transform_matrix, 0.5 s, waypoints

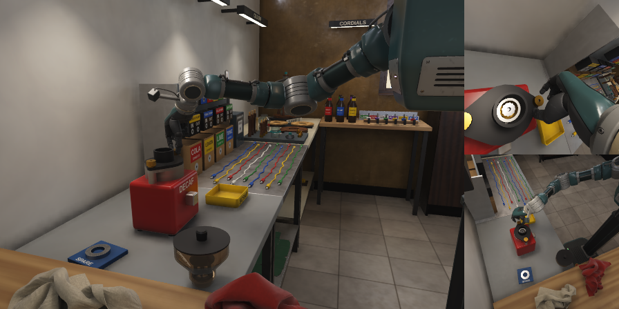R 677 -201 938, 1 1 -100, 77 -64 0, 23, tips 15 21 124, 15 73 125, 6 44 75, -10 40 66, -21 39 59. Base. Camera 183 679 1167, 32 -92 -25, -94 -33 -1
matrix: 0.638 0.770 0.007 0.677 0.770 -0.638 0.011 -0.201 0.013 -0.002 -1.000 0.938; gripper: 0.023; thumb: 0.015 0.021 0.124; index: 0.015 0.073 0.125; middle: 0.006 0.044 0.075; ring: -0.010 0.040 0.066; little: -0.021 0.039 0.059
base: 0.000 0.000 0.000

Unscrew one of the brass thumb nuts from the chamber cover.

matrix: 0.639 0.769 0.007 0.678 0.769 -0.639 0.008 -0.202 0.011 0.000 -1.000 0.931; gripper: 0.010; thumb: 0.015 0.028 0.124; index: 0.016 0.064 0.125; middle: 0.006 0.044 0.074; ring: -0.009 0.040 0.066; little: -0.021 0.039 0.060
